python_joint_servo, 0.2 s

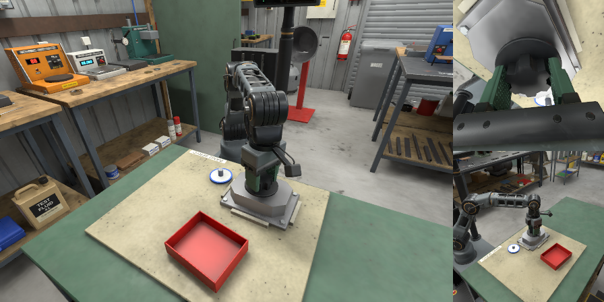R joints -37 24 69 0 87 149, 457 298 89, 0 0 -100, 92 -38 0, 51. Torso joints 292. Base. Camera 873 452 454, -72 -44 -54, -51 86 -3
arm.servo_j([-0.645, 0.411, 1.212, -0.002, 1.518, 2.608])
arm.gripper.move(0.051)
torso.move(0.292)
base.move(0.000, 0.000, 0.000)

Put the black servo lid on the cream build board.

arm.servo_j([-0.645, 0.411, 1.213, -0.002, 1.517, 2.311])
arm.gripper.move(0.041)
